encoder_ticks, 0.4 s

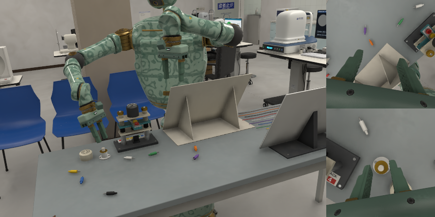R joints 82 40 -94 74 -102 69 -63, 573 -217 96, 11 33 -94, 96 -29 1, 31. L joints 100 18 -75 75 141 -136 -103, 536 96 342, 0 -1 -100, -51 -86 1, 62. Torso joints 356. Base. Camera 1590 268 603, -92 -19 -34, -18 98 -7
2977,2507,983,2890,889,2833,1332,31,3187,2257,1199,2900,3648,506,875,62,356,0,0,2048

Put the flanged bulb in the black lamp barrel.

2965,2503,983,2881,891,2823,1322,31,3189,2257,1198,2898,3650,504,875,62,356,0,0,2048
